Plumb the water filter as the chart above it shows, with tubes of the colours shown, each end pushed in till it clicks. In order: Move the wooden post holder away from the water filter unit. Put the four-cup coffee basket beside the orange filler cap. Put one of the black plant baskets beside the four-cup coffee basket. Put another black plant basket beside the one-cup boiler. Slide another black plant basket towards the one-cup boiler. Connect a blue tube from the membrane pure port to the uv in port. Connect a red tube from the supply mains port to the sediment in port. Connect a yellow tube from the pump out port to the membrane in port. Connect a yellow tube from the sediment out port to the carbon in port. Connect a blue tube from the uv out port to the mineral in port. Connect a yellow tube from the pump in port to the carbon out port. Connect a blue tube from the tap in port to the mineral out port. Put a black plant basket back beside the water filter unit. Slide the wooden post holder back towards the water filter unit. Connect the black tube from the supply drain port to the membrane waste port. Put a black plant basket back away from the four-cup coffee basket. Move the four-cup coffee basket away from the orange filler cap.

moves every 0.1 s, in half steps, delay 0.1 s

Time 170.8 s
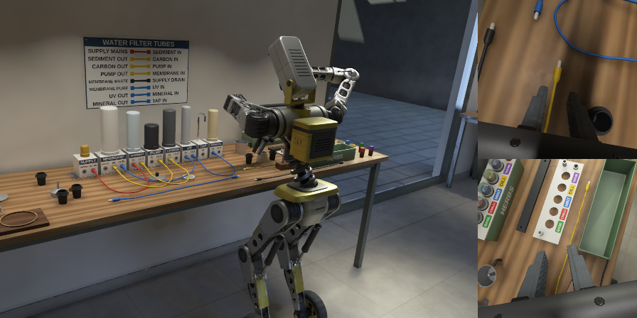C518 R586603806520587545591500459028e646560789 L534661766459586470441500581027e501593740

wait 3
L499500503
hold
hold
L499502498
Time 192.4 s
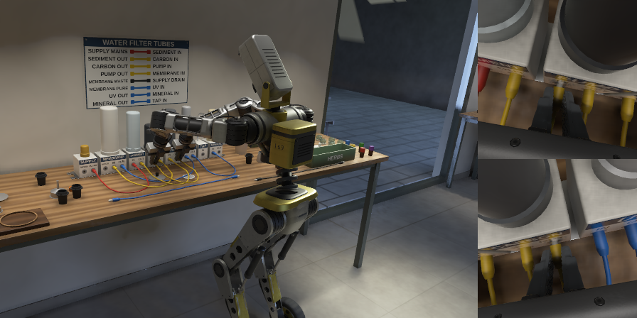C518 R434674762471587539581500559013e515599753 L406674742471587540581500559013e431600654

R486498545509504505500 L479496526
R484498550 L477496529507500505500
R486496549 L477496529
R485496552509506505500 L477496529
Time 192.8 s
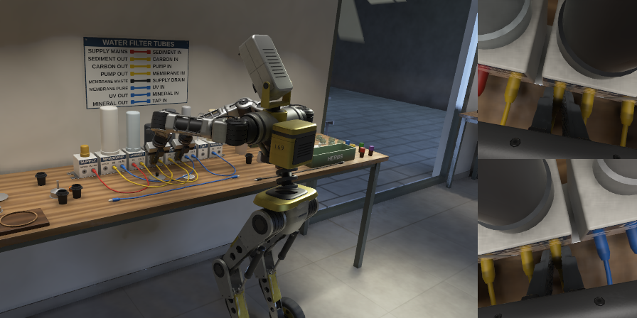C518 R433674763471587540581501559013e515600753 L406674743471587540581500559013e431600656

R484496557 L474496533
R496508506499500498500 L496508506499500498500
R496508506500500500500 L495508504500500500500
R496508506 L496508506
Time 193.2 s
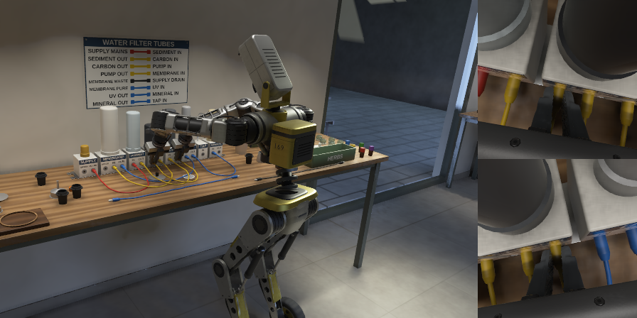C518 R433674763472588538581500559013e515600753 L406674743472588539581500559013e431600656

hold
R495508507 L495508507
hold
R498504501500500500500 L498504501500500500500
hold
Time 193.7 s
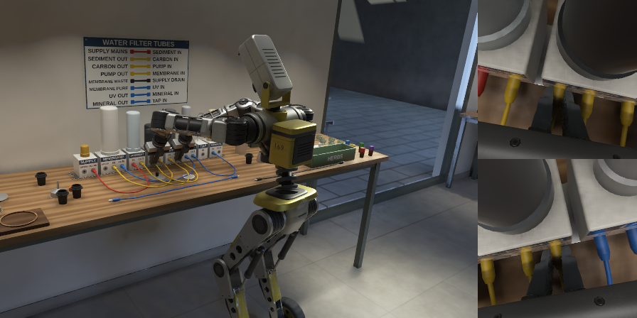C518 R433674763471588539581500559013e515600753 L406674743472588539581500559013e431600656

L498504501
hold
R498502501 L498502501
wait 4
R500502500500500500511 L500502500500500500511
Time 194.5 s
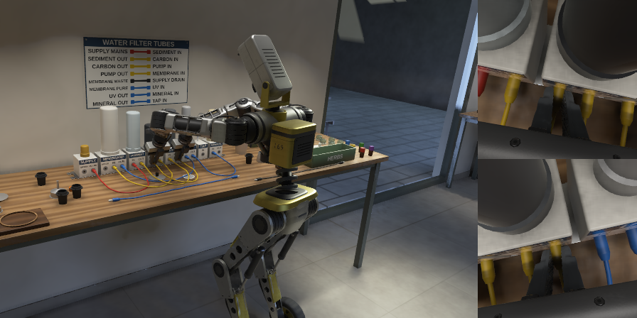C518 R433674763471588539581500559013e515599753 L406674743472588539581500559013e431600655

hold
hold
hold
L502496499
L503488496
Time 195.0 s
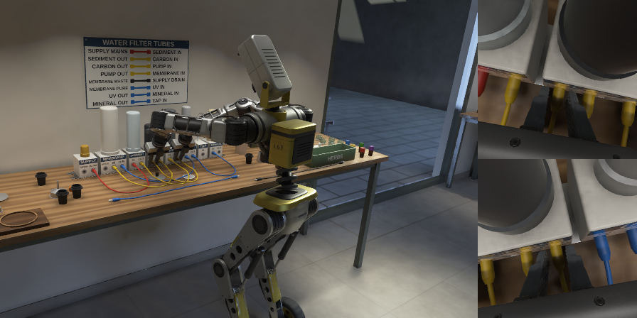C518 R433674763471588539581500559024e515599753 L405674743472588539581500559024e431600655

R499496498 L506474490500498500500
R503488496 L512456483500492500500
R506476490500502500500 L511448472500484500503
R513460485500508500500 L506458462500476500500
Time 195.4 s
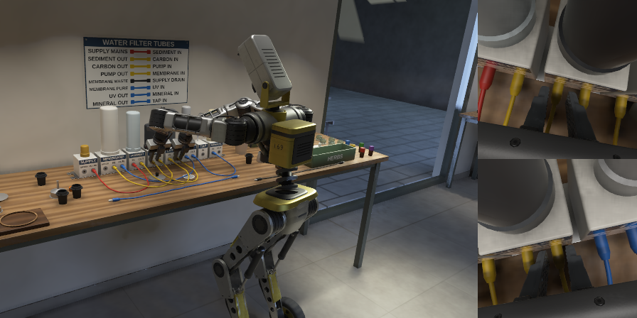C518 R433673763471588539581500559024e515598754 L407669741471588538580500561024e430596652

R518454482500514500503 L498474450500470500500
R521458483500524500500 L491488436500466500500
R528470480500530500500 L488496426500464500500
R540484473502534499500 L486502422500464500500
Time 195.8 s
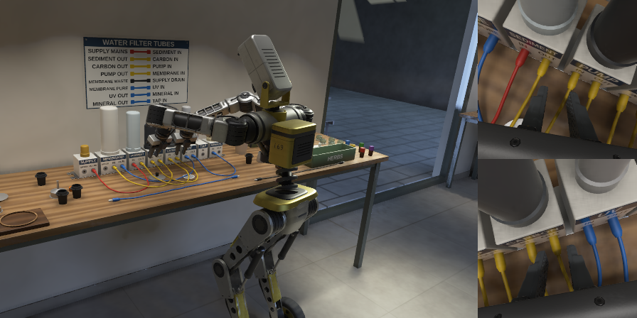C518 R437664759476587542587501549027e516591754 L407662730463587531565500576027e429592644

R550494471502536499500 L486500422500464500500
R552498470500536500500 L488500421500464500500
R554500469500536500500 L488500421500464500500
R554500469500536500500 L488500421500464500500
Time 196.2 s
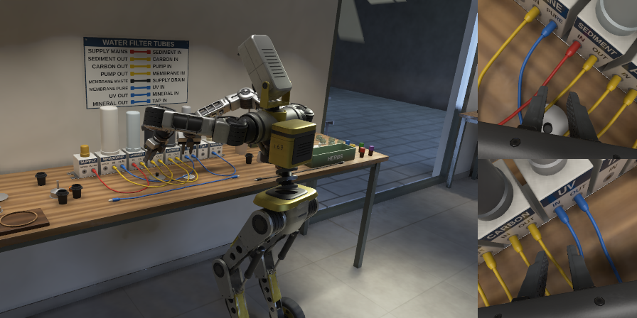C518 R447662753487587547597501525027e516587753 L404662713456587520541500591027e429591633

R556500468499536498500 L488500421500466500500e506496457
R556500468501536497500 L488502421500466500500
R555498466502536499500 L490500420500464500500
R555498466500536500500 L490500420498464501500
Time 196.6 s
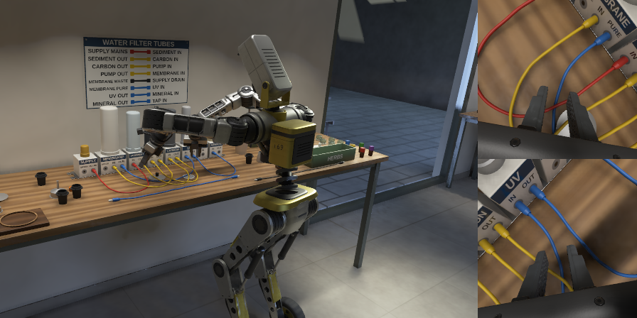C518 R459662746501587549600500498027e516585752 L402662695452587508515499599027e430591622

R555500466500536500500 L490500420498464501500
R553500467500536500500 L491500422500464500500
R552500465499534498500 L490500420500464500500
R555500466499536498500 L490500420498464501500
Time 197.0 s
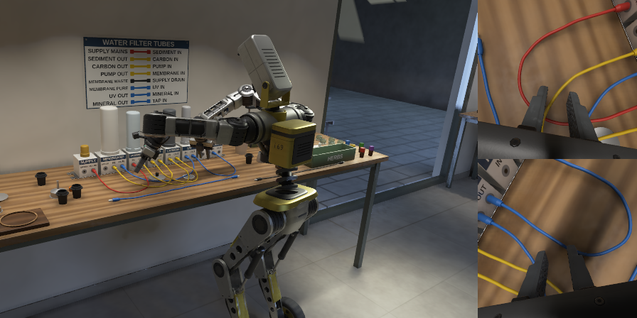C518 R472662739514587547596501471027e516583752 L400662677451587495488499599027e432593612

R555500466502536499500e502492499 L491500422498464501500
R554500465502536499500 L491500422500466500500
R554500465500536500500 L492500424500466500500
R554500465500536500500 L492500430498468501500
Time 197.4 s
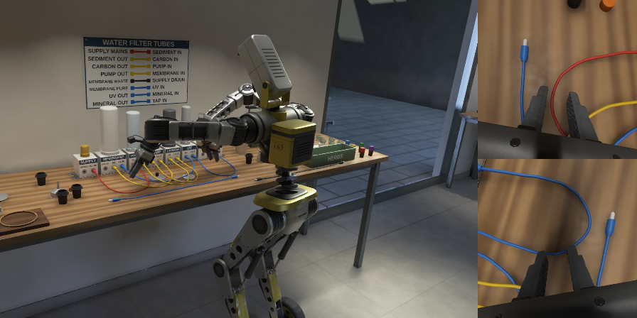C518 R484662731527587542584500446027e516582752 L397662660454587481462499592027e436595602

R550498466499534498500 L494500443498474501500
R547498468499532498500 L496500460500482500500
R539500474500526500500 L498500479500490500500
R527500482500518500500 L498500492
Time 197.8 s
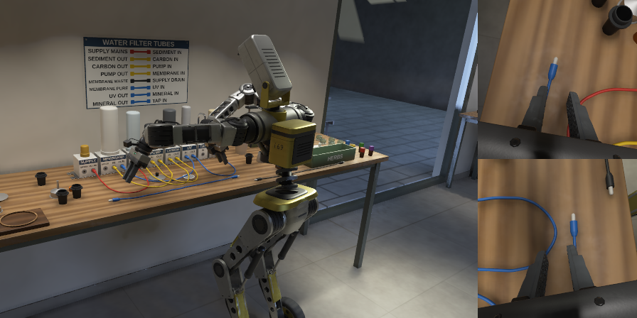C518 R495661724537587534568500426027e518582754 L396662647458587473444499583027e440597595

R515500490500510500500 L499500498
hold
hold
hold
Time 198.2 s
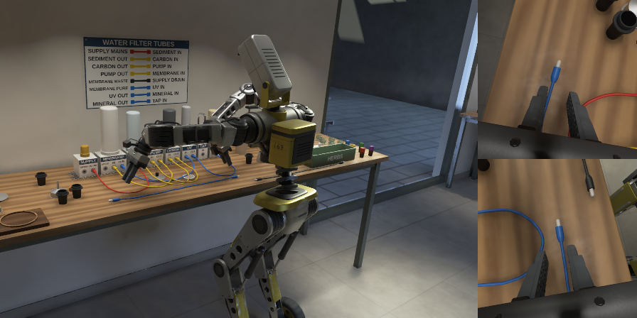C518 R499661721540587531561500421027e518582754 L396662646459587472443500582027e440597595

hold
hold
L499500503
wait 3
R505512502500502500500 L495512494500502500500
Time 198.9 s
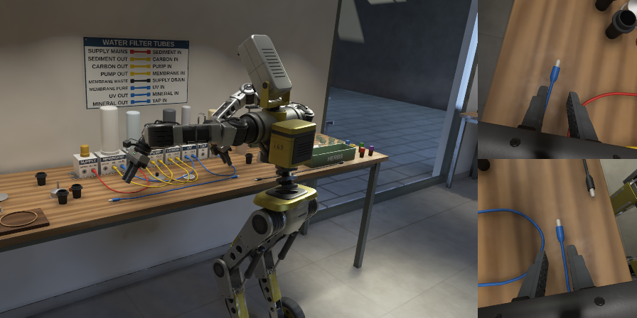C518 R499661721540587531561500421027e518582754 L396662647459587472443500582027e440597595

R514528506500504500500 L487528486500504500500
R526548512499506498500 L478548477500508500500
R533564517499508498500 L472560474500510500500
R530560516500506500500 L472556476500508500500
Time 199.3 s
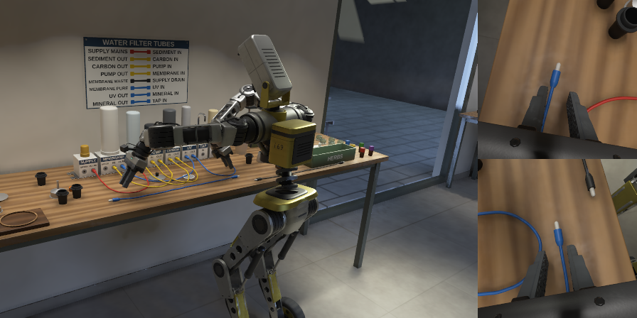C518 R501666722540587530559500419027e518585756 L394666645458587473445500583027e441598594

R524548513 L478546482
R518536509 L483536488500502500500
R512526507 L488528493
R507514505 L494514496
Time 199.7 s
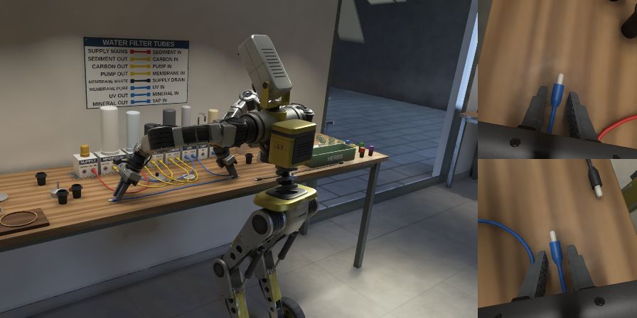C518 R508679726542586528556500417027e519591759 L388679639457587474449500586027e440600595

hold
hold
R500502500500502500473 L500502500500500500473
hold
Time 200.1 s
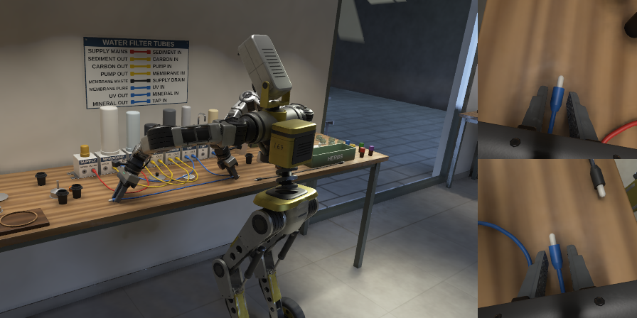C518 R508680726542586528557500417027e519592759 L387680639457587475449500586027e440600595

hold
hold
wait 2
R497488499 L501488502
R497472499500498500500 L504472505
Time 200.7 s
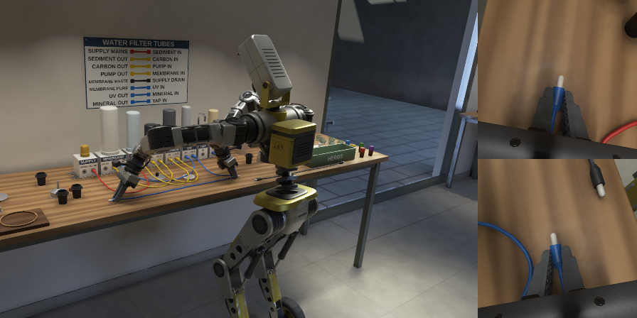C518 R508680726542586528556500417013e519592760 L388680639457587474449500586013e440600595

R496454506500492500500e507464501 L514454520500506500500
R496440515500484500500e513454505 L527442536500512500500
R499434525500474500500e524446513 L536434556500518500500
R502438535500466500500 L544436567500522500500
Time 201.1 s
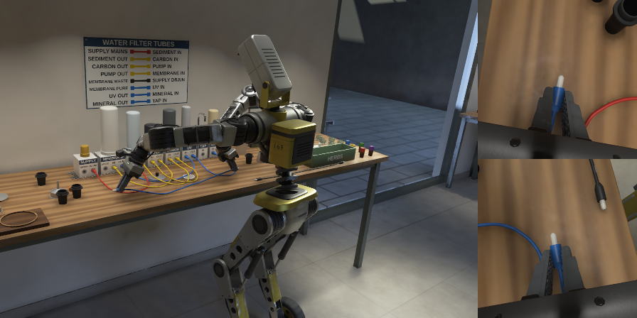C518 R508669728539587531563500422013e521585760 L392669645455587477455500589013e441599593

R502442539500464500500 L549440576500526500500
R502446539499466498500 L552446579500526500500
R502454541500468500500 L553454581500526500500
R503462543500468500500 L555464584499526498500e474474555
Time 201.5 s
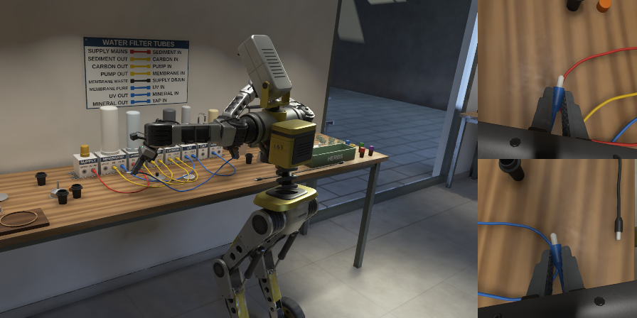C518 R508657737529587540581500442013e529575764 L402656662451586487473500596013e439597597

R503472543502470499500 L557474588499526498500e472472565
R503482543502474499500 L559482589500526500500e474478569
R503490543500476500500 L562492590500526500500e476480579
R504496545500476500500 L560496591500526500500e480478581
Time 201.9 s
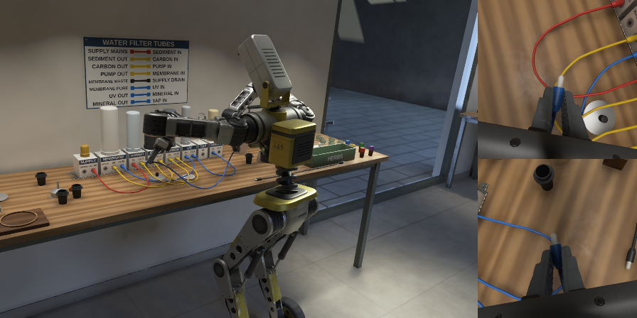C518 R509651746520586546592500461013e537569769 L415651681450586496492500600013e433591611

R502498546500478500500 L561498593502526499500
R503500543500480500500 L561498593502526499500
R503500543500478500500 L562502590500526500500
R503500543500478500500 L562502590500526500500
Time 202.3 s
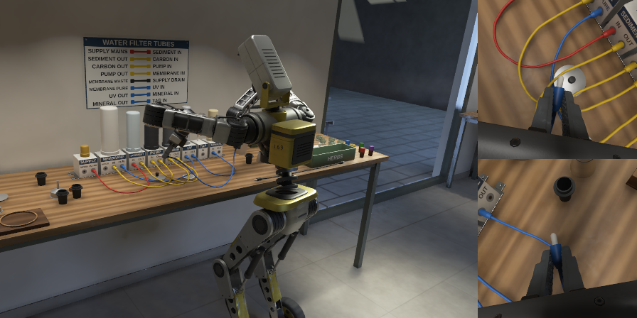C518 R509651756512587549597500477013e546568774 L429651701450586506512500599013e429588630

R503502543500478500500 L560504591502526499500
R503504543500478500500 L560506591502526499500
R505504542500478500500 L562508590500526500500e519500589
R505506542500478500500 L563512592500526500500e525500588
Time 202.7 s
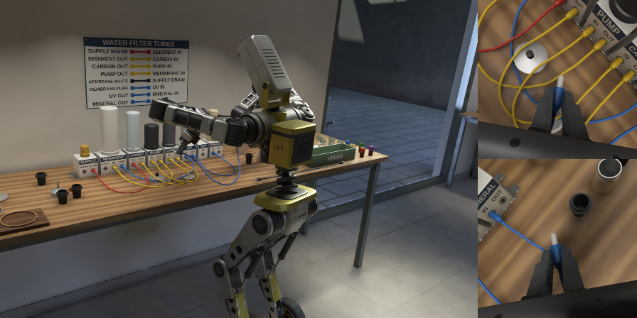C518 R510651766503587550600500494013e555569779 L442652721452586516532500595013e431587651

R502508541501480502500 L562514590502526499500
R502508541500480500500 L561516588502526499500
R502508541500478500500 L561520588500526500500
R504510540500478500500e555530522 L561522588500526500500
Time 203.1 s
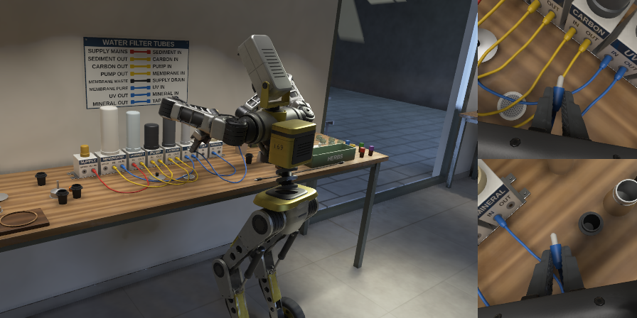C518 R511653775495587550599499511013e564570783 L456655741456587525550500587013e437589670

R504512540500478500500e556544524 L561522588500526500500
R502514541500478500500e557544521 L561522588502526499500
R499516543501476502500e557544516 L557528588502526499500
R496522546501472502500e552542510 L545534587500526500500
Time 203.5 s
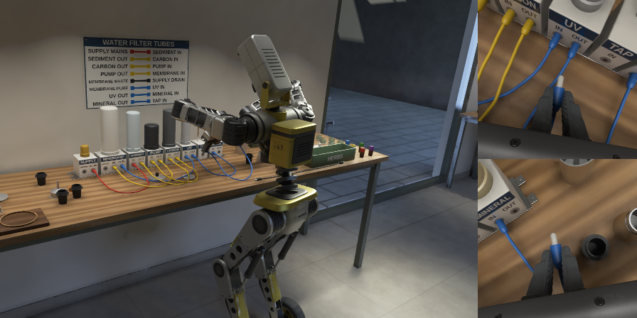C518 R511656784486587548596500528013e576578787 L469660761462587533566500575013e447593686

R484532546500468500500e537534507 L522540576500524500500
R476540543500466500500e525536506 L499544561502522499500
R471540536500468500500e512538505 L483542546502518499500
R473536531500474500500 L477536536500512500500
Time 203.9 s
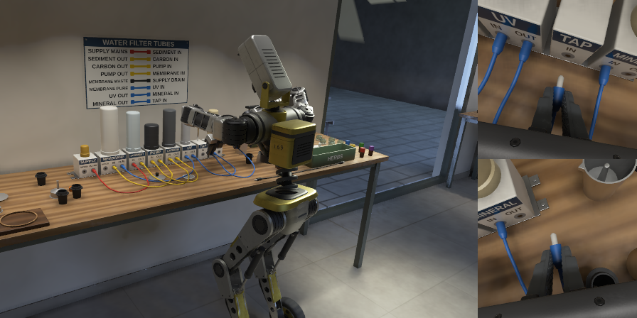C518 R508663794475587543587500550013e585587789 L473669777469587539578500563013e457601695

R479526526500484500500 L478526528500508500500
R484514521 L482516522
R490504512500498500500
L496500502
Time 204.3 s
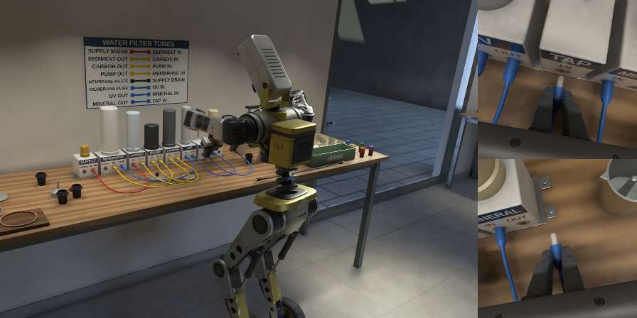C518 R503668799471587541581500559013e584591790 L469674783471587540581500559013e459605696

hold
R500500500 L500500500
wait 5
L498500501
L497498504
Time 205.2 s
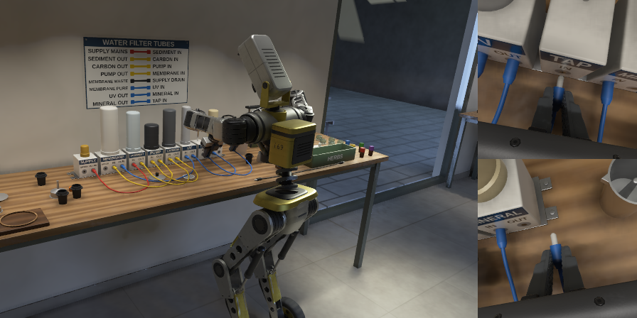C518 R503668800471587541581500559013e584591790 L469674783471587540581500559013e460606696

L496498506
L495500509
L493500508
L493498508503500501500
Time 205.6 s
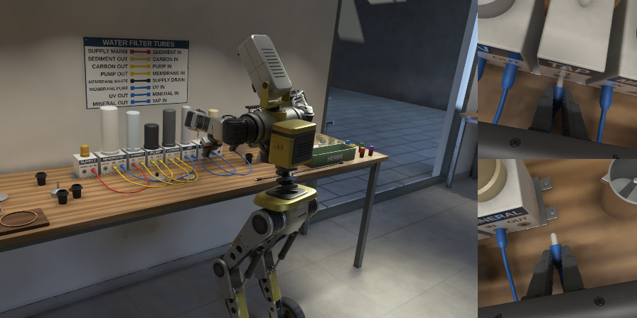C518 R503668800471587541581500559013e584591790 L468674784471587540581500559013e460606697

L491498509
L488498508
L485496510504498503500
L482496513
